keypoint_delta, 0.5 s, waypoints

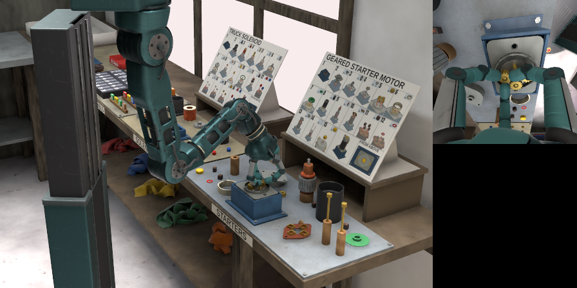R 132 868 1693, 3 100 3, -99 3 12, 16, tips 0 -16 137, 14 8 136, -15 9 137. Base. Camera 951, 0 40 92, 100 0 0

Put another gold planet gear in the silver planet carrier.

R500498500505499499496499500t500497500i501500500m499500500 B500500500
